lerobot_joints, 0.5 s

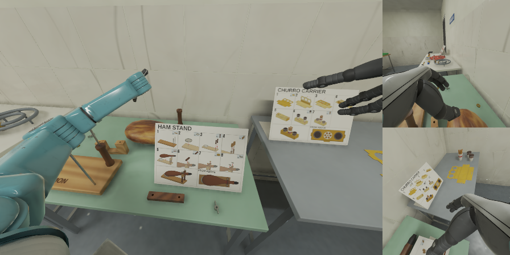R joints 119 34 -73 107 -102 104 -22, 523 -119 496, 50 56 -66, 36 -83 -43, 96, tips 15 -12 123, 21 106 124, 4 106 125. L joints 69 58 -47 87 11 -110 130, 551 590 333, 52 42 -75, 49 -86 -15, 56, tips 15 -11 125, 21 -82 125, 4 -82 125. Torso joints 306. Base. Head 26 37. Camera 146 37 616, 72 35 -60, 43 -90 0
{"right_j1.pos": 118.7, "right_j2.pos": 34.3, "right_j3.pos": -73.4, "right_j4.pos": 107.0, "right_j5.pos": -102.3, "right_j6.pos": 103.6, "right_j7.pos": -22.1, "right_grip.pos": 100, "right_thumb_x.pos": 15.0, "right_thumb_y.pos": -12.0, "right_thumb_z.pos": 123.1, "right_index_x.pos": 21.2, "right_index_y.pos": 105.6, "right_index_z.pos": 124.3, "right_middle_x.pos": 4.0, "right_middle_y.pos": 106.3, "right_middle_z.pos": 125.3, "left_j1.pos": 69.3, "left_j2.pos": 58.1, "left_j3.pos": -47.3, "left_j4.pos": 87.0, "left_j5.pos": 11.1, "left_j6.pos": -109.7, "left_j7.pos": 130.4, "left_grip.pos": 58, "left_thumb_x.pos": 15.2, "left_thumb_y.pos": -11.3, "left_thumb_z.pos": 124.5, "left_index_x.pos": 20.9, "left_index_y.pos": -82.0, "left_index_z.pos": 125.2, "left_middle_x.pos": 4.2, "left_middle_y.pos": -82.0, "left_middle_z.pos": 125.1, "t1.pos": 306.3, "forward.pos": 0.0, "left.pos": 0.0, "turn_left.pos": 0.0, "pan.pos": 25.8, "tilt.pos": 37.2}

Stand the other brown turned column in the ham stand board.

{"right_j1.pos": 118.6, "right_j2.pos": 34.5, "right_j3.pos": -73.4, "right_j4.pos": 106.9, "right_j5.pos": -102.3, "right_j6.pos": 103.5, "right_j7.pos": -22.4, "right_grip.pos": 100, "right_thumb_x.pos": 15.0, "right_thumb_y.pos": -12.0, "right_thumb_z.pos": 123.1, "right_index_x.pos": 21.2, "right_index_y.pos": 105.6, "right_index_z.pos": 124.3, "right_middle_x.pos": 4.0, "right_middle_y.pos": 106.3, "right_middle_z.pos": 125.3, "left_j1.pos": 69.4, "left_j2.pos": 57.9, "left_j3.pos": -47.4, "left_j4.pos": 87.0, "left_j5.pos": 11.0, "left_j6.pos": -109.9, "left_j7.pos": 130.4, "left_grip.pos": 58, "left_thumb_x.pos": 15.4, "left_thumb_y.pos": -11.3, "left_thumb_z.pos": 124.4, "left_index_x.pos": 20.8, "left_index_y.pos": -82.2, "left_index_z.pos": 125.2, "left_middle_x.pos": 4.3, "left_middle_y.pos": -81.8, "left_middle_z.pos": 125.1, "t1.pos": 306.3, "forward.pos": 39.8, "left.pos": 126.4, "turn_left.pos": -15.9, "pan.pos": 25.7, "tilt.pos": 37.2}
